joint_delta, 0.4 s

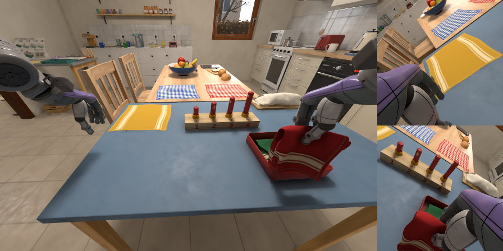R joints 153 77 -81 131 -92 96 -118, 441 -270 151, -12 2 -99, 98 -15 -12, 0, tips 17 40 123, 22 55 126, 4 54 125, -13 50 121. L joints 143 66 -89 109 74 -73 44, 588 274 103, 0 0 -100, -100 2 0, 40, tips 15 -19 125, 21 -75 125, 4 -74 126, -13 -75 122. Torso joints 201. Base. Camera 235 -4 336, 82 -4 -57, -5 -100 0

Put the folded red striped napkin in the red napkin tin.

R473608513463554453247501t500515494i498489495m500495498r500500500 L500500500500500500500501t500500500i500500501m500501500r500500500 B500500500
